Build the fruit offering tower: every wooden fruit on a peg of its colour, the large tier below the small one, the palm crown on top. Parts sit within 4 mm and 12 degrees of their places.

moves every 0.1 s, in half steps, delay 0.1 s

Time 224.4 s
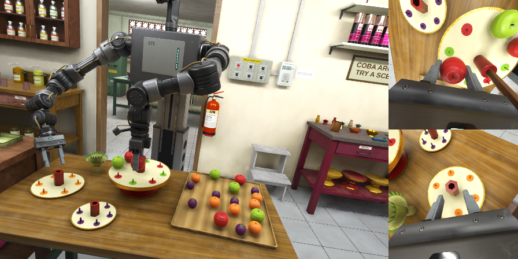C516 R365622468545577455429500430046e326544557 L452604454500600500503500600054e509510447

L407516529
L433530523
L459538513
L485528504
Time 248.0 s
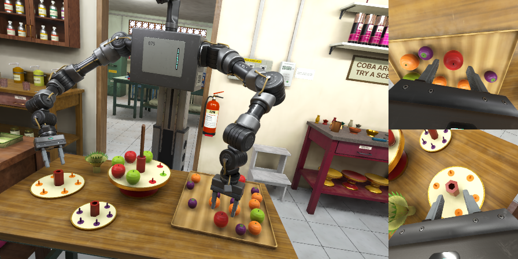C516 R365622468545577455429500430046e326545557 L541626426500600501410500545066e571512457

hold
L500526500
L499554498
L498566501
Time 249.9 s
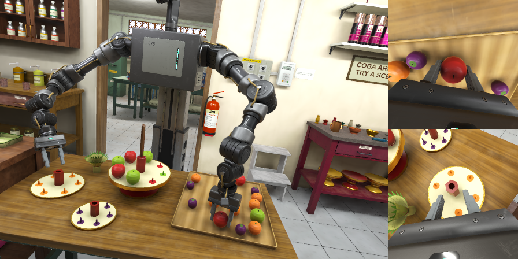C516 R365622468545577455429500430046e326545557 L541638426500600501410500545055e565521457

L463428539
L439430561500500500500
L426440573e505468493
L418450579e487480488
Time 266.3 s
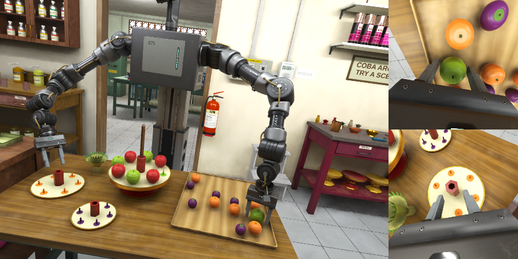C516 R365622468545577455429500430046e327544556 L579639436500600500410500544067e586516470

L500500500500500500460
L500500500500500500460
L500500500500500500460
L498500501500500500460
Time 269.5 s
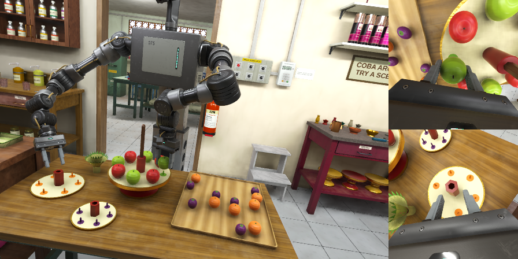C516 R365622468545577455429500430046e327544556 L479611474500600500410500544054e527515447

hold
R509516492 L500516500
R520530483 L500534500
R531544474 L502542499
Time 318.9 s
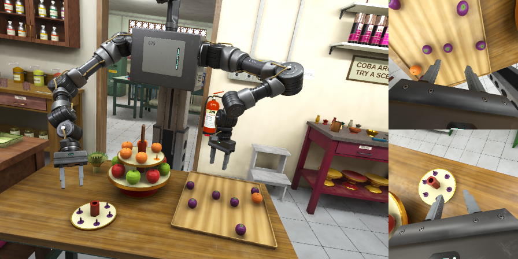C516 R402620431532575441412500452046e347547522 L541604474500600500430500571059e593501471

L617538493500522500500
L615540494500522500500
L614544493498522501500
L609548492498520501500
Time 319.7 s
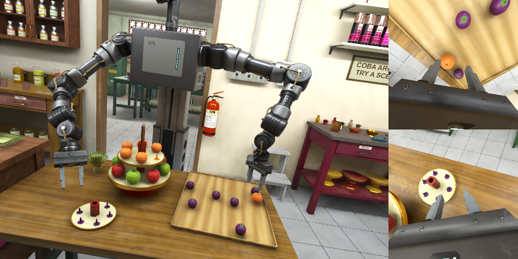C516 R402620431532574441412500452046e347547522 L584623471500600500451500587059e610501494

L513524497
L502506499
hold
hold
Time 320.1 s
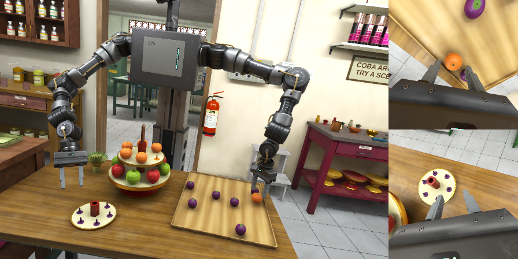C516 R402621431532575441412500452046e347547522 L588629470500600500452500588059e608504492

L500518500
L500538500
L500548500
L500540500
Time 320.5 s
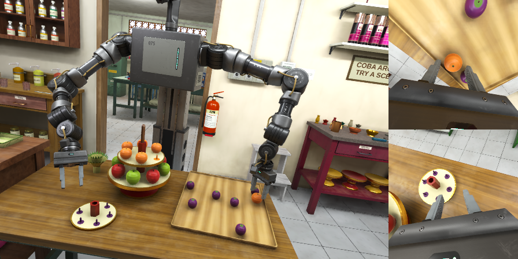C516 R402620431532574441412500452046e347547522 L588632471500600500452500588059e607506490

L500524500
hold
hold
hold
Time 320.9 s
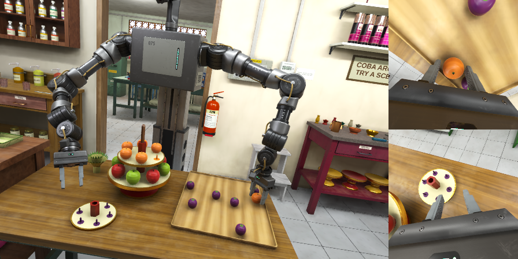C516 R402621431532575441412500452046e347547522 L588638471500600500452500588059e604510488

L499500498500500500460
L500500500500500500460
L500500500500500500460
L500498500500500500460
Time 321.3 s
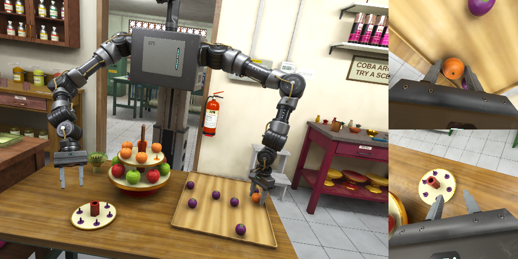C516 R402621431532575441412500452046e347547522 L588638470500600500452500588048e604510488

L500498500500500500490
L500498500500500500490
L498488501500500500490
L496464501
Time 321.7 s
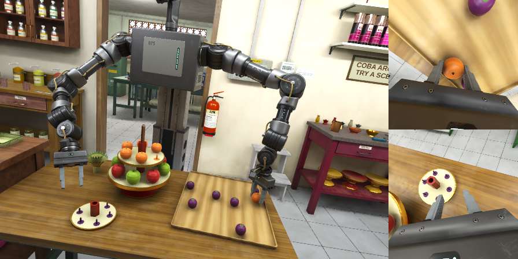C516 R402621431532575441412500452046e347547522 L588638471500600500452500588045e604510488

L482442500
L456428500
L426428499
L408432499500500500500
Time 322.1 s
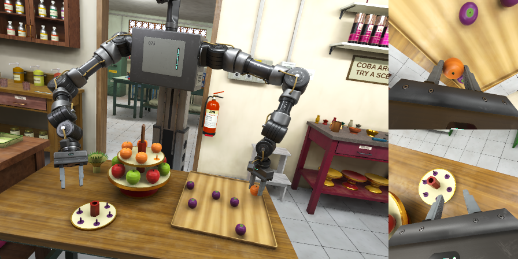C516 R402620431532574441412500452046e347547522 L583626471500600500452500588045e608504491

L399440498
L395444499
L395448499
L392450499
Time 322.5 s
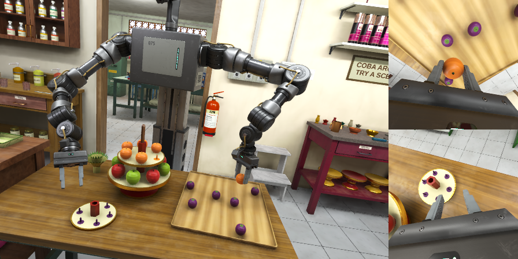C516 R402621431532575441412500452046e347547522 L563614470500600500452500588045e606502488

L391450500e445504429
L391452500e432500419
L389454499e420500414
L389456499e408500413
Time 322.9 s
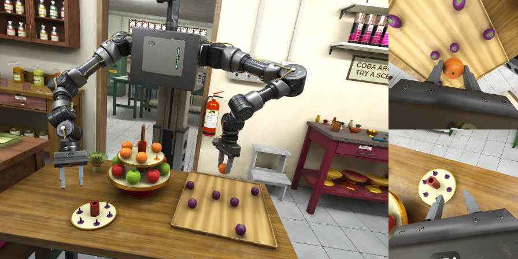C516 R402620431532574441412500452046e347547522 L545606470500600500452500588045e596502475

L389456499e397498414
L391456500e386488418
L389458502e378484423
L389458499e374474431
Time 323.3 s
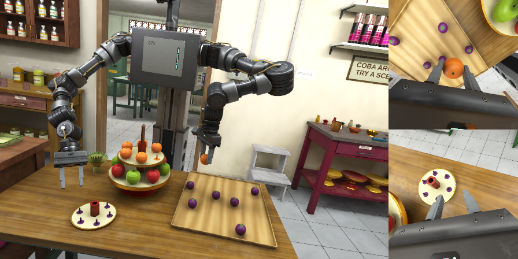C516 R402620431532575441412500452046e347547522 L521596470500600500452500588045e577502458

L388460500e366460437
L388460500e361454450
L388464500e367460463
L385468500
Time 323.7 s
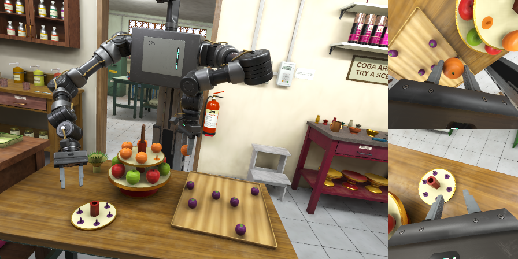C516 R402621431532575441412500452046e347547522 L499588470500600500452500588045e551495446

L388478500e373468486
L393496501e380472494
L411514499
L439530499
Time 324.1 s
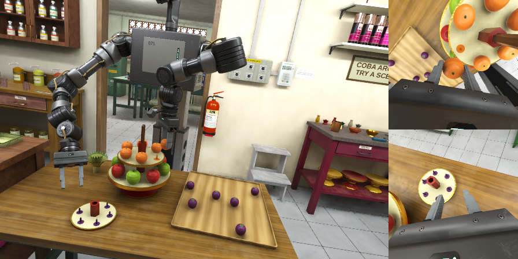C516 R402621431532575441412500452046e347548522 L477586470500600500452500588045e526489443

L469532500
L492520499
L500506500
hold
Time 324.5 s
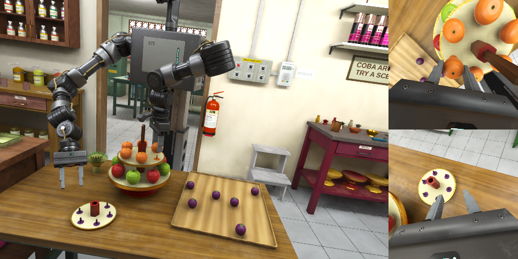C516 R402621431532575441412500452046e347547522 L471590470500600500452500588045e517493443

hold
L500518500
L500534500
L502542499
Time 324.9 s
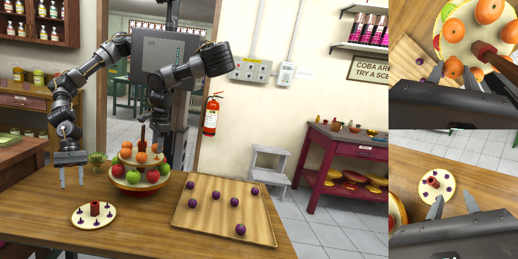C516 R401620431532574441412500452046e347547522 L471592470500600500452500588045e517493443

L500534500
L500520500
hold
L500500500
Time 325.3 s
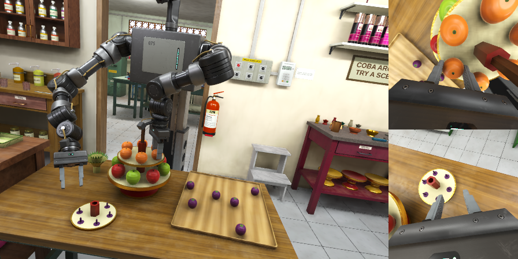C516 R402621431532575441412500452046e347548522 L471598470500600500452500588045e517499444

hold
hold
R500500500500500500497 L500500500500500500514
hold
hold
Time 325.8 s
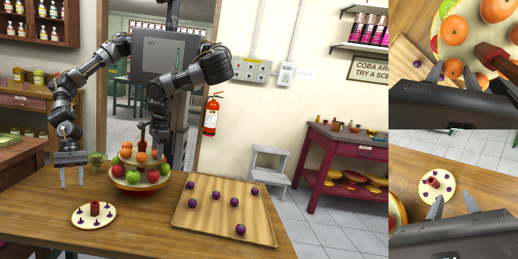C516 R402621431532574441412500452046e347547522 L471598470500600500452500588049e517499444

hold
R506492508 L501486502
R518476521 L501464502
R542478525 L512440495
R570498515 L531430487
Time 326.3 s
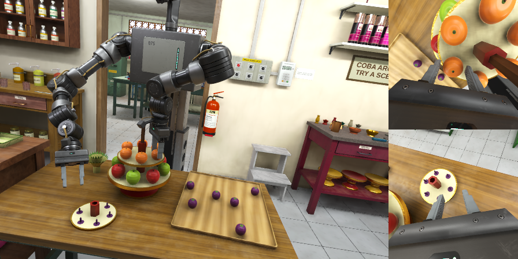C516 R402620432532575441412500452043e346547522 L471597470500600500452500588059e517497443

R589528491 L557448478
R588552468 L583492465
R569568452500500500500 L593536458e602516506
R550574448 L590564455e597532510
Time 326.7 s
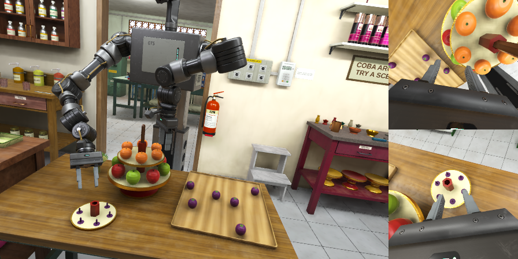C516 R417622432532574441412500452043e355552518 L480586466500600500452500588059e529489443

R531564450 L580578459
R520552462 L571584464
R512532471 L568586466
L568590466
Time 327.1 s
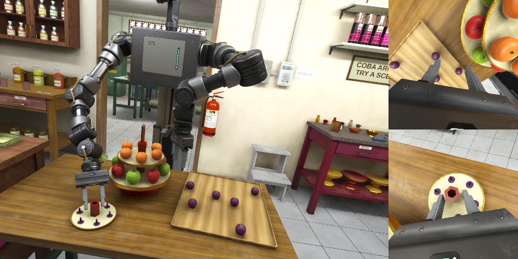C516 R425635422532574441412500452043e373555511 L497600458500600500452500588059e546498445

R502504496 L565594466
L560594468
L546588474
L531578481
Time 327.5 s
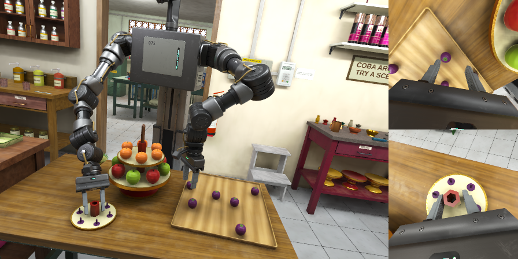C516 R426637420532574441412500452043e377555509 L509618451500600500452500588059e556509450

L518554490e496530508
L507528496
hold
hold
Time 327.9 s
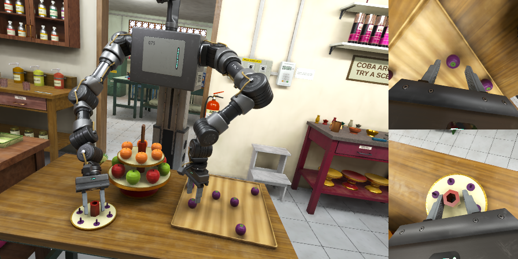C516 R426637420532574441412500452043e377555509 L514630449500600500452500588059e557515452

hold
hold
R500500500500500500460
R500500500500500500460
R500500500500500500460
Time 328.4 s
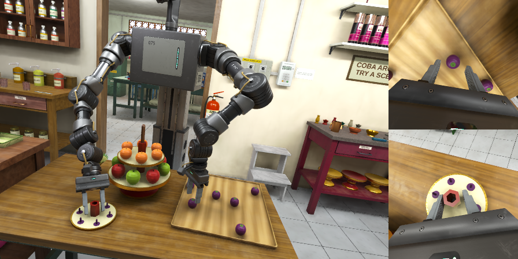C516 R426637420532574441412500452043e377555509 L514630449500600500452500588059e557515452

R500500500500500500466
hold
hold
R500496500
R498474501
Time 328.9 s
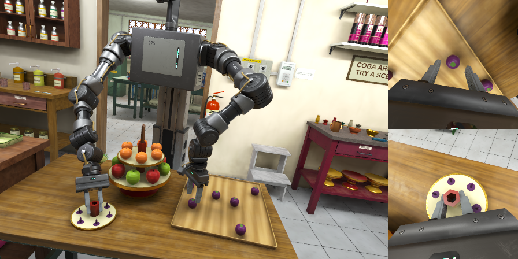C516 R426637420532574441412500452029e377555509 L514630449500600500452500588059e557515452

R501446502500498500500
R502416506500492500500
R506396510500486500500
R508382519500480500500
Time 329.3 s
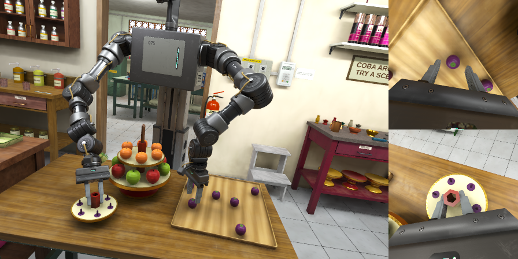C516 R427626421534574442414500449029e370552509 L514630449500600500452500588059e557515452

R513380525502474499500
R517384536502470499500
R520384543502470499500
R524388550500472500500
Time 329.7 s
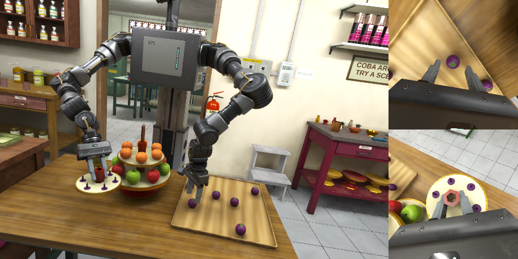C516 R429603427543575449424500435029e358543508 L514630449500600500452500588059e557515452

R525390555500472500500e465456490
R527392561500472500500
R528396565502472499500
R532398570502474499500
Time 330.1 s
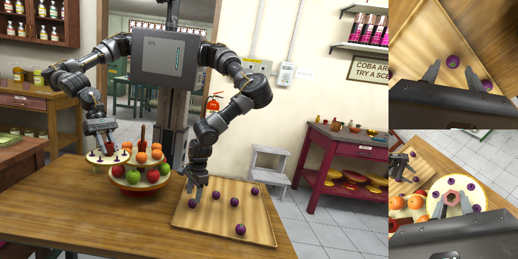C516 R433585436550574456435499424029e350534506 L514630449500600500452500588059e557515452

R534400571502474499500
R537404576500476500500
R539408577500476500500
R545416585503476500500
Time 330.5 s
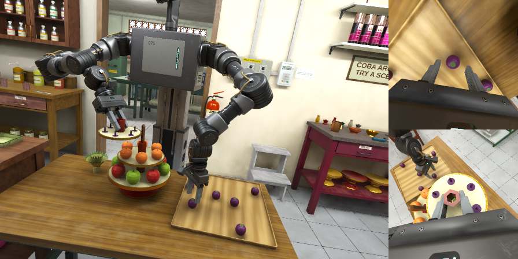C516 R440565449557574465448500414029e347524502 L514630449500600500452500588059e557515452

R549428587503476500500
R559460589502478499500
R562496583502482499500
R552526566502488499500
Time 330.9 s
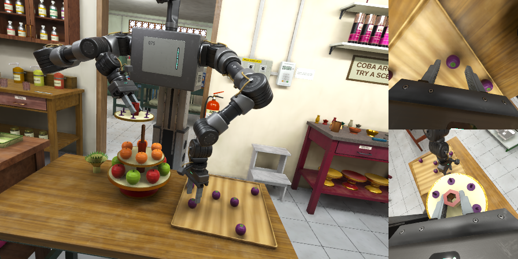C516 R450552468562574475463500407029e349515497 L514630449500600500452500588059e557515452

R532538538
R514530517500498500500
hold
hold
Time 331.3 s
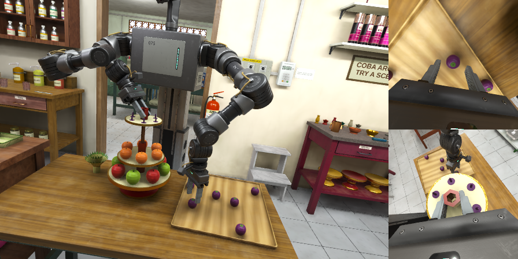C516 R456558475563574478467500406029e354521496 L514630449500600500452500588059e557515452

hold
hold
R500512500 L500522500500500500487
R498526501 L499542498
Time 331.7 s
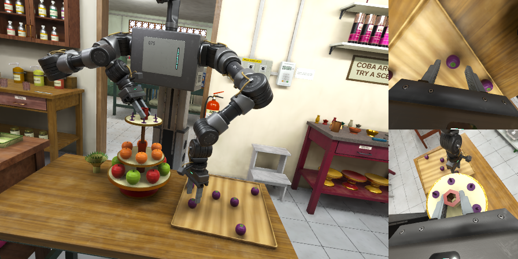C516 R456558475563574478467500406029e354521496 L514630449500600500452500588059e557515452

R498534501 L497552500e489542512
R498532501 L499542498e497540515
R500532500 L500526500e503528513
R500538500
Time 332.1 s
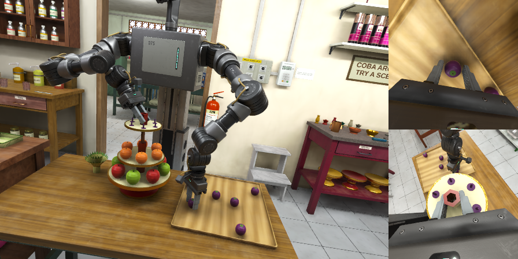C516 R456564475563574478467500406029e354526498 L514639448500600500452500588046e555522454

R500548500
R498556501
R498556501
R500550500
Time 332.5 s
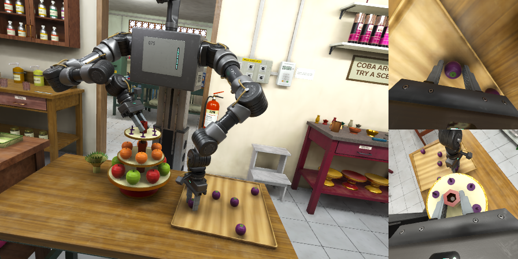C516 R456574475563574478467500406029e354533503 L514640448500600500452500588046e555524455

R500540500
R501530502
R500516500
hold
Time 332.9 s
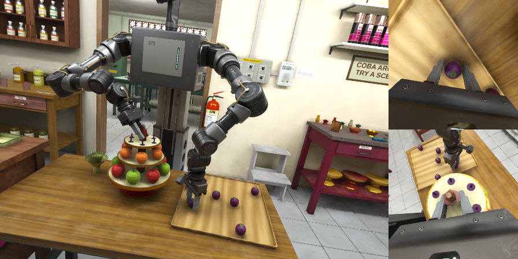C516 R456581475563574478467500406029e354539507 L514640448500600500452500588046e555524455

hold
R500500500500500500516 L500500500500500500460
L500500500500500500460
L500500500500500500460
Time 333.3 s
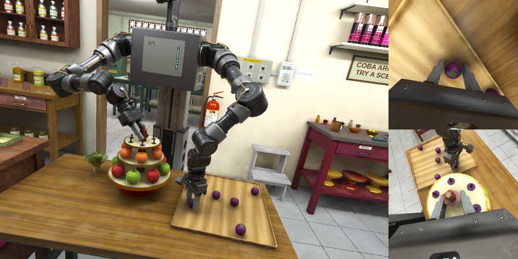C516 R456581475563574478467500406033e354540508 L514640448500600500452500588046e555524455

L501500502500500500462
R497496503 L501496502
R485482507 L501474502
R468462511 L497448500
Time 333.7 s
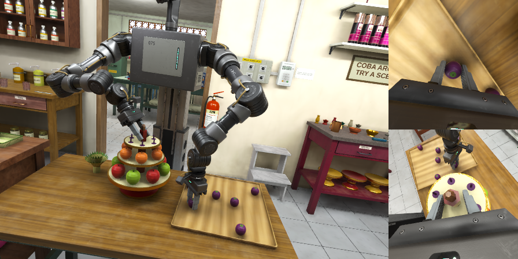C516 R456581475563574478467500406045e354540508 L514639449500600500452500588036e555524455

R449442517 L490416501
R437432524 L481398505
R420448533500504497500 L468388506
R408474543498508494500 L454388507e481430474
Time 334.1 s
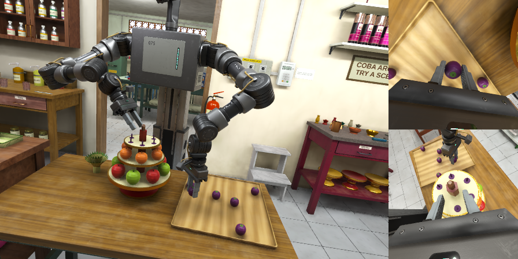C516 R446570479563574477466500406045e346532509 L512623449500600500452500588036e559515453

R403508550497512490500 L440392509
R405528551495514488500 L428398511
R409544550494516487500 L421408514
R413552549493518485500 L415414514
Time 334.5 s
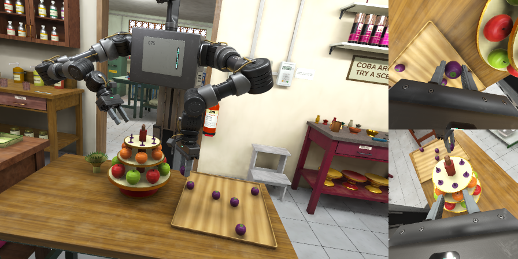C516 R427572488566569470459500409045e328532530 L500602451500600500452500588036e553502448

R416558549493518485500e447492673 L409420513
R418560548491518486500 L405424514
R415562548491518486500 L401428516
R416562547491518486500 L398432518e397438492
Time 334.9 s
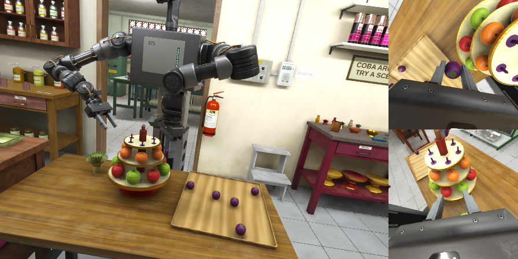C516 R411583498568561459448500415045e317531563 L482586453500600500452500588036e538493443

R416564547491516486500 L397434521e391426500
R419564547490516488500 L400436524e393432509
R422566547490516488500 L398438531e395434518
R428570545490516488500 L400442540e396440525
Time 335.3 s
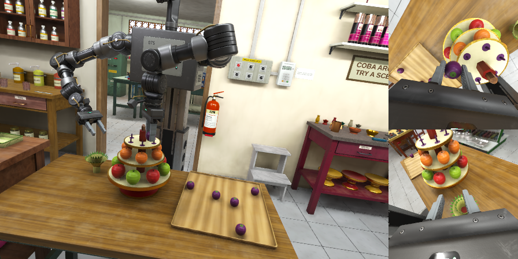C516 R397594506568553450440500420045e314524582 L464575457500600500452500588036e517480443

R442582536490516488500 L409452556e399452530
R458598528490516488500 L421470574e409476529
R478604514488514489500 L443500587
R490602506491512492500 L463530586
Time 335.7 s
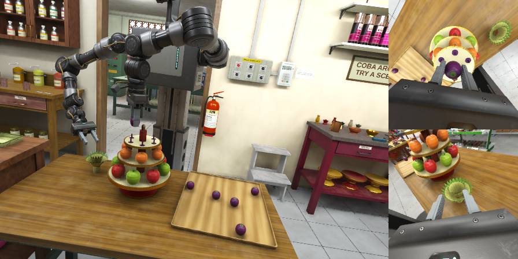C516 R384612514566542438431501427045e318528590 L444565470500600500452500588036e498471448

R496590501495508494500 L480550564
R499574498497506497500 L491554533
R502544499 L498536510
hold
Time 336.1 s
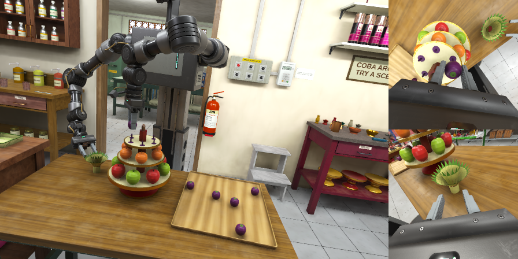C516 R383629514564537433428500431045e327543590 L441574481500600500452500588036e487478452

hold
L501500502
hold
L500510500
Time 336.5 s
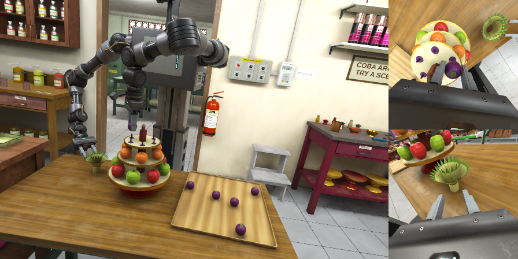C516 R383630514564537433428500431045e328545589 L441575481500600500452500588036e487479452

L500526497
L502538499
R500500500 L502538499
L502528499
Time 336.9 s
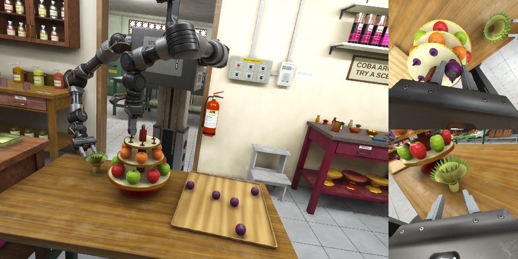C516 R383630514564537433427500431045e328545589 L441580481500600500452500588036e486483452

hold
hold
hold
L500500500
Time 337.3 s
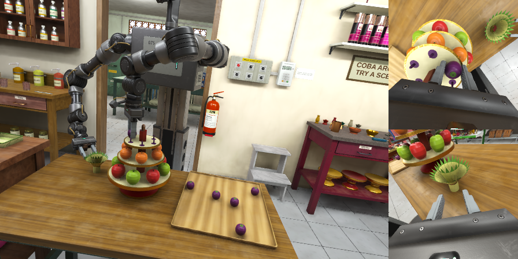C516 R383630514564537433427500431045e328545589 L441583480500600500452500588036e486485452

L500500500500500500510
hold
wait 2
L500496500
L500474500
